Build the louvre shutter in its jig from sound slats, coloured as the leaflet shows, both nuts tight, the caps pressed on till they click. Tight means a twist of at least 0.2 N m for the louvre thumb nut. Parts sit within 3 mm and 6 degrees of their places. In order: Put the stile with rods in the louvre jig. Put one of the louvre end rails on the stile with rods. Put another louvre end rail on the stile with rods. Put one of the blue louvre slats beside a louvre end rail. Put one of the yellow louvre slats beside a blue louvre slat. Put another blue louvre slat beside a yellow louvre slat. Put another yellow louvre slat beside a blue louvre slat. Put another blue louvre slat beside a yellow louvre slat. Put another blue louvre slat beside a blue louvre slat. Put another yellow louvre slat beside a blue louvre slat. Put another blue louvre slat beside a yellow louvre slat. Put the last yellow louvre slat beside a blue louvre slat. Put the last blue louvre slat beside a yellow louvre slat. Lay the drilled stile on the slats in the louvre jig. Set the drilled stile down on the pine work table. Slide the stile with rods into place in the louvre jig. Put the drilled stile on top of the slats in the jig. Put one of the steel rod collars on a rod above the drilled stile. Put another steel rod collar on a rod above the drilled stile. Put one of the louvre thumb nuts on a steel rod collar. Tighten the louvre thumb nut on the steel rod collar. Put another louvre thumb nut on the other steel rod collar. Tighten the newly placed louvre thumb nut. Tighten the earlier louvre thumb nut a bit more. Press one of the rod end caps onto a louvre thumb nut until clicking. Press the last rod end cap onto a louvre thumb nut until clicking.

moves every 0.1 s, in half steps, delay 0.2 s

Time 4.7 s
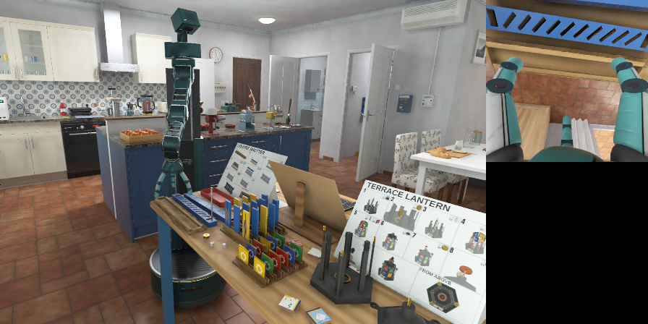C514 R423612564500600500524500403148t500416653i573542653m427542653e422530608

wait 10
R500494500e500494500
R500482500e500482500
R500470500e500470500
R500468502e500466500
R500478502e500476500
Re500492500
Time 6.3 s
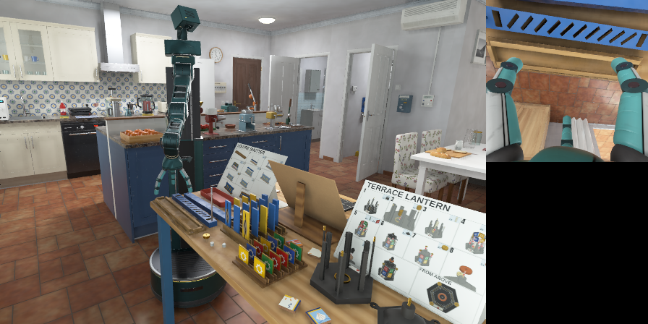C514 R423607564500600500524500403148t500416653i573542653m427542653e422525608

hold
hold
hold
hold
R503496490496492500500t500505500i495497500m505497500
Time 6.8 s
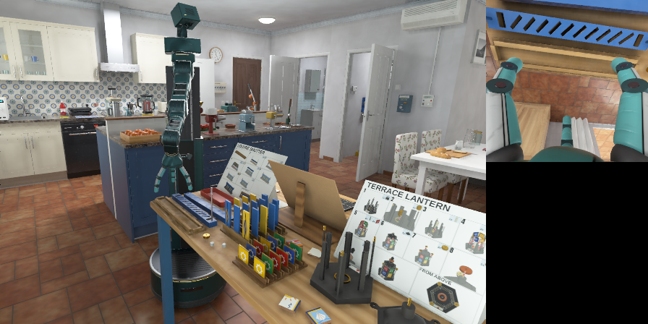C514 R423606564500600500524500403148t500416653i573542653m427542653e422524608

R507492479490482497500t500511500i491495500m509495500
R510490469486474496500t500511500i490494500m510494500
R510490465484470496500t500509500i491495500m509495500
R512486463482466498500t500506500i491495500m509495500
R512484465482464498500t500505500i491495500m509495500
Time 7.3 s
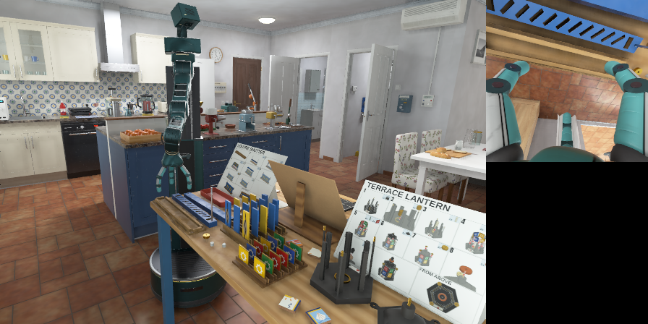C514 R425604558503600492540491409126t500428653i562536653m438536653e423525610

R512482469484466498500t500505500i491495500m509495500
R510480471486466500500t500507500i491495500m509495500
R509478473486466502500t500508500i491495500m509495500
R509478477487464505500t500508500i490494500m510494500
R508476481487464505500t500508500i490494500m510494500
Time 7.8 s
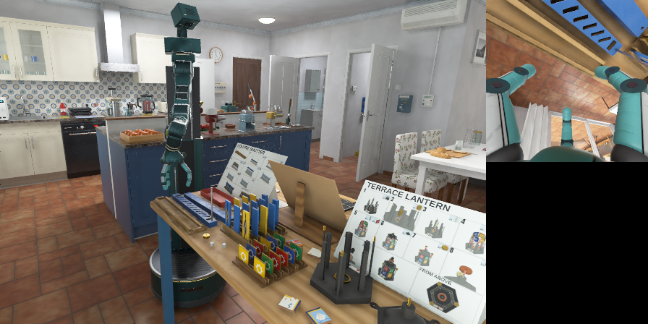C514 R428599550509598480566479428098t500439653i548528653m452528653e425530614

R508472481487464507500t500508500i490494500m510494500
R506470487489466509500t500508500i495497500m505497500
R505468489491466509500t500509500i496498500m504498500
R503468492491466511500i499499500m501499500
R500464496492466513500t500508499i487493497m513493497
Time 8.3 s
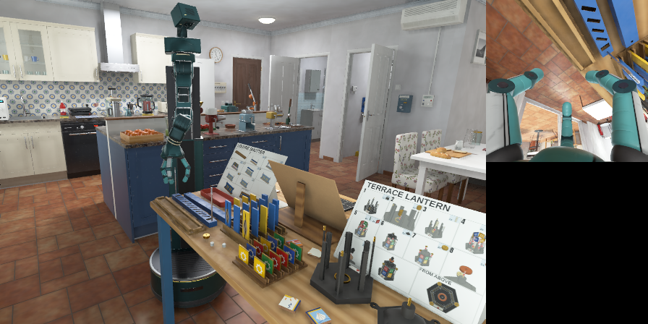C514 R430592545510596473587478456072t500451653i537521653m463521653e427534618

R500462502494466515500t500502500i499500500m501500500
R498462504494466515500t500504499i497498499m503498499
R495460509496468518500t500502500i505503501m495503501
R492458513498470520500
R490456519497470522500
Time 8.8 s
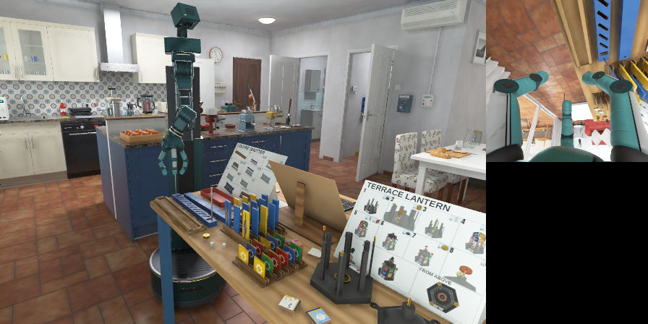C514 R429582546506595470598489486060t500459652i532518652m468518652e428539623

R487454525499470522500
R482452532501472524500
R479450538503474527500
R477448544503476527500
R474450545505480527500
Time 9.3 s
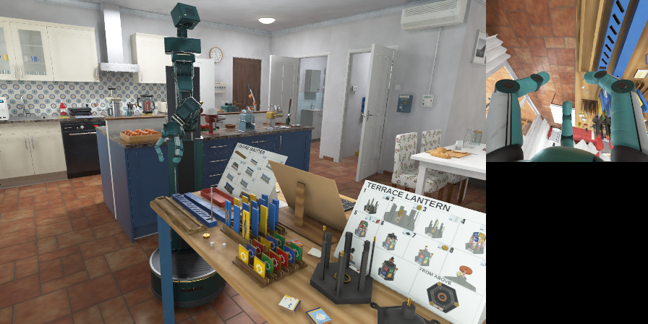C514 R425569553494595470599510512064t500459652i535520653m465520653e430544630

R479462538506486521500
R487476525504490515500
R493488511
hold
hold
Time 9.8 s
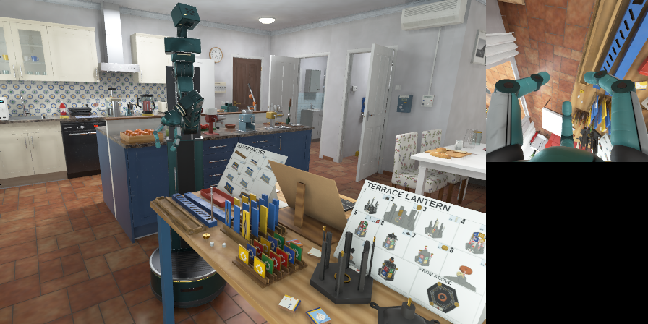C514 R420560561482594472593525525064t500459652i535520653m465520653e430547634

hold
hold
B500500504
B499500512
B498500523
R502500500 B498500532
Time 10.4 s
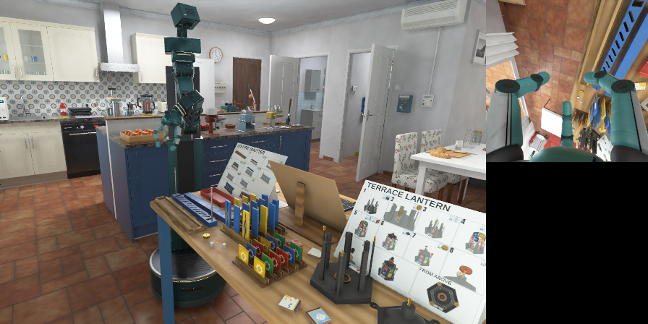C514 R422560561482594472593525526064t500459652i535520653m465520653e431547634

B497500540
R504498500 B496500548
B496500556
B496500562
B495500568
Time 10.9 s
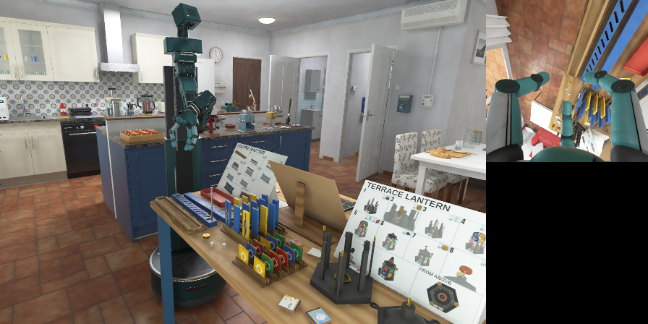C514 R443560566487594469588525540064t500459652i535520653m465520653e440547640

B494500573
R502500502 B494500578
B494500581
B494500584
B494499585
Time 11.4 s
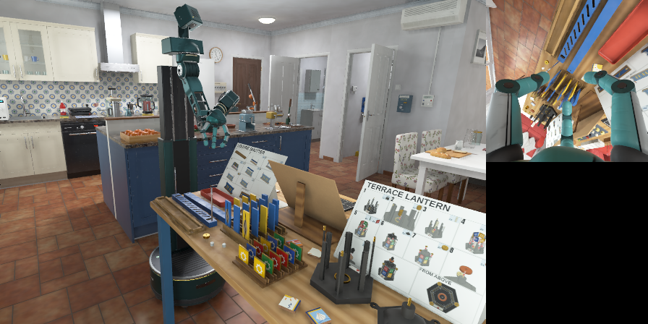C514 R476560583496594467574525562064t500459652i535520653m465520653e454547652

B493499586
B493500585
B494500583
B494500580
B494500577
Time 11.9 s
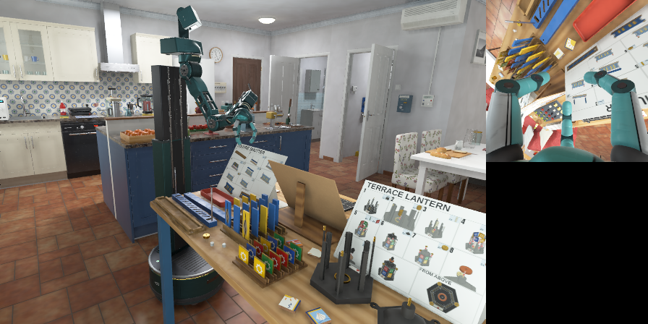C514 R507560611506594467552525582064t500459652i535520653m465520653e464547671

B494500573
B495500567
B496500560
R498500498 B496500553
B496500545
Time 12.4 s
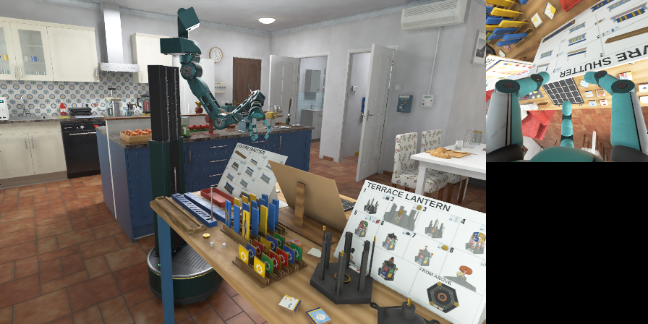C514 R524560641514594470529525592064t500459652i535520653m465520653e468547688

B497500537
B498500528
R500500498 B499500519
B499500509
R500500496 B496500507
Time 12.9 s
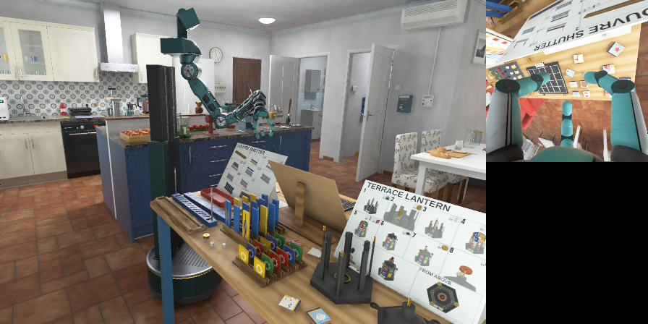C514 R530560657518594472518525595064t500459652i535520653m465520653e469547697

B488500516
R498498502 B478499533
B467498550
B459498562
B454497568
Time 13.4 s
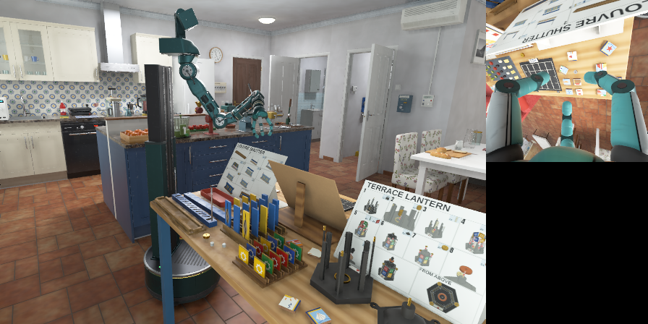C514 R527561669520594474509525596064t500459652i535520653m465520653e461547704

R494498501 B452497572
B453497571
R502502496 B457497564
B464498554
B474498538
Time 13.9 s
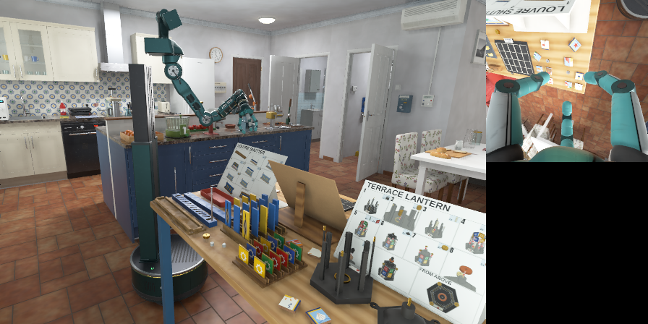C514 R507560704526594479485525596064t500459652i535520653m465520653e436547720

R506502499 B485499522
R508504497
hold
R506504497
hold
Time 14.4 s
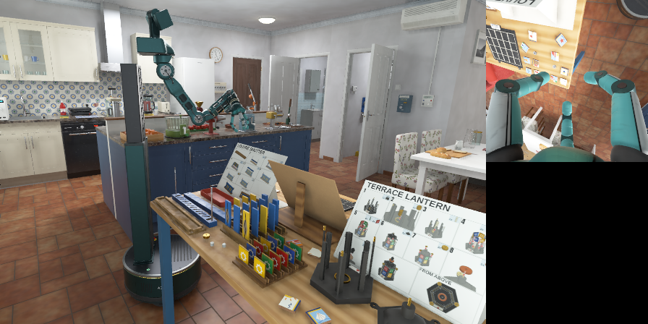C514 R500560712528594481478525594064t500459652i535520653m465520653e427547724

hold
hold
hold
hold
hold
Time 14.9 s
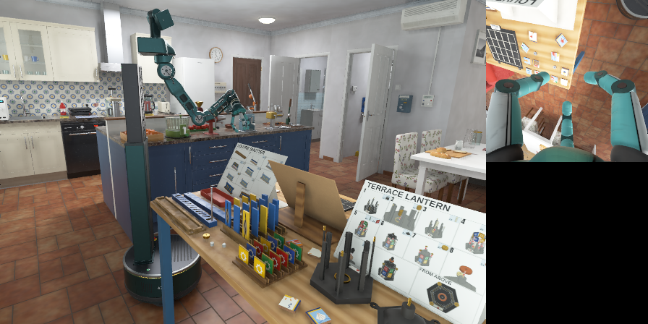C514 R499560712528594481478525594064t500459652i535520653m465520653e427547724

B499500501
B497500504
B494500509
B490500514
B487500519
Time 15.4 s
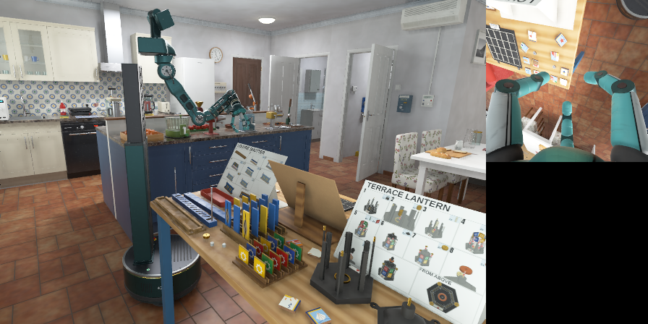C514 R499560713528594482476525594064t500459652i535520653m465520653e426547724

B483500523
B480500528
R498498502 B476499533
B473499539
B470499542
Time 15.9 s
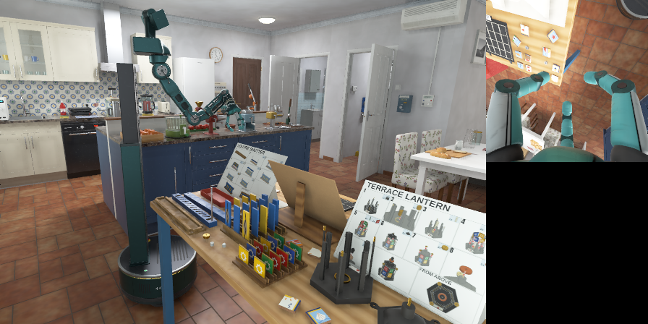C514 R488560724529594484468525591064t500459652i535520653m465520653e415547728

B467499546
B463498551
B460498556
B458498559
B456498563
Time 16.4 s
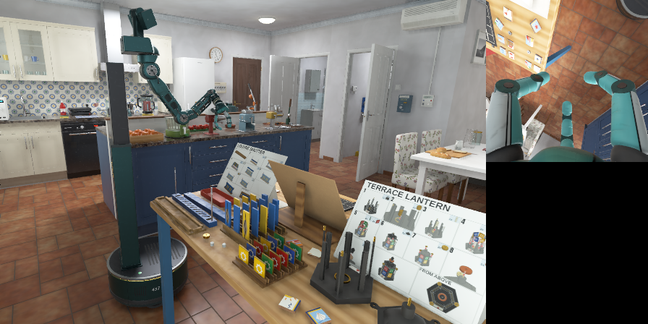C514 R466560741532594490452525584064t500459652i535520653m465520653e393547731

R500500500 B453497568
B451497572
R498500500 B449496574
B447496576
B445496578
